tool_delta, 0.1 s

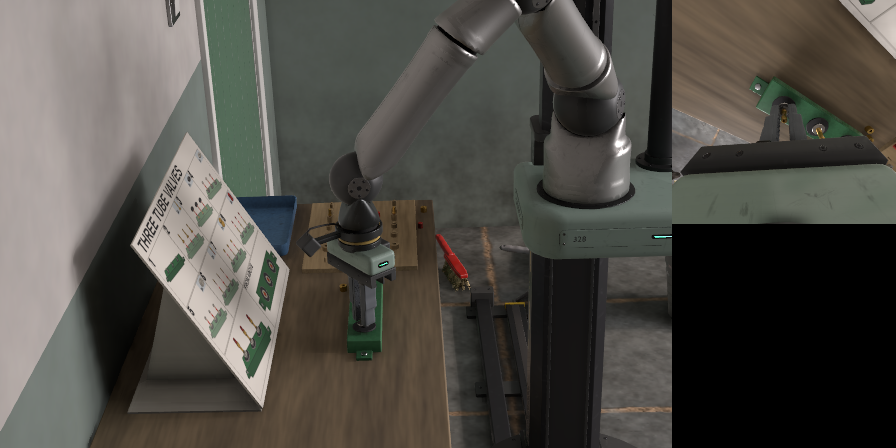R -7 845 1486, 0 100 0, -58 0 81, 11. Base. Camera 893, -2 42 91, 100 6 0

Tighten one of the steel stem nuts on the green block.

R500500500500500556489 B500500500
